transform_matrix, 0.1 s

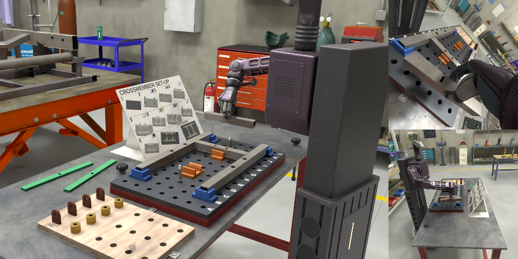R 485 -184 132, 0 0 -100, -36 93 0, 24, tips 13 21 104, 20 58 105, 6 58 105, -9 36 47, -18 35 43. Base. Camera -605 1021 588, 70 -65 -31, -67 -74 3
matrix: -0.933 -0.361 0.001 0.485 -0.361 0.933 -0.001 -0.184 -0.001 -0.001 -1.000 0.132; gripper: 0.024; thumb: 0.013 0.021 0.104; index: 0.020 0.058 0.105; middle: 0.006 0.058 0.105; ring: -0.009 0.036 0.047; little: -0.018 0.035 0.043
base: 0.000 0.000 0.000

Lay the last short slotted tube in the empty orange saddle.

matrix: -0.932 -0.361 0.002 0.485 -0.361 0.932 0.000 -0.184 -0.002 -0.001 -1.000 0.133; gripper: 0.009; thumb: 0.015 0.040 0.098; index: 0.019 0.049 0.103; middle: 0.005 0.047 0.101
base: -0.020 0.060 -0.001
